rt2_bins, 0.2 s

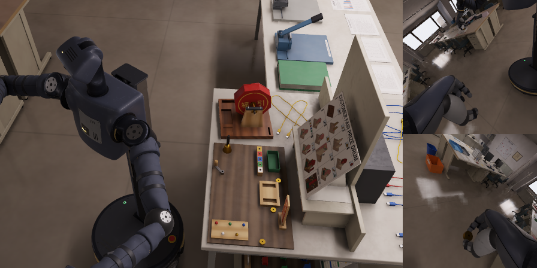R 436 -319 349, -1 1 -100, 93 -36 -1, 8, tips 14 32 124, 15 65 126, 7 45 63, -10 43 56, -22 42 51. L 539 405 347, -5 -4 -100, -9 100 -3, 15, tips 15 -26 124, 15 -69 126, 7 -44 74, -10 -40 66, -22 -39 59. Base. Camera 696 982 1535, -55 -42 -73, -62 78 2

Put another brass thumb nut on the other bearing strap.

0 128 128 128 128 128 128 255 128 128 128 128 128 128 128 128 128 128 128 128 128 128 128 128 129 128 128 128 128 215 128 128 128 128 128 128 128 128 128 128 128 128 128 128 128 115 128 142
